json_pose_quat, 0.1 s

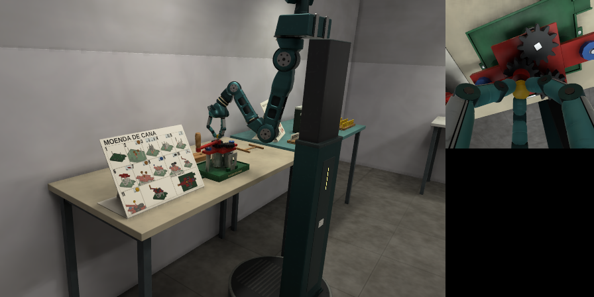R 357 125 195, -1 0 -100, -72 -70 0, 14, tips 0 -14 151, 15 9 151, -13 8 151. Base. Camera -721 1325 576, 63 -73 -27, -75 -66 4
{"arm": {"position": [0.357, 0.125, 0.195], "rotation": [0.000, 0.921, -0.389, -0.003], "gripper": 0.014, "thumb": [0.000, -0.014, 0.151], "index": [0.015, 0.009, 0.151], "middle": [-0.013, 0.008, 0.151]}, "base": [0.000, 0.000, 0.000]}

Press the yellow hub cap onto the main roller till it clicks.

{"arm": {"position": [0.357, 0.125, 0.189], "rotation": [-0.001, 0.921, -0.389, -0.001], "gripper": 0.022, "thumb": [0.000, 0.012, 0.133], "index": [-0.020, -0.012, 0.121], "middle": [0.020, -0.010, 0.125]}}
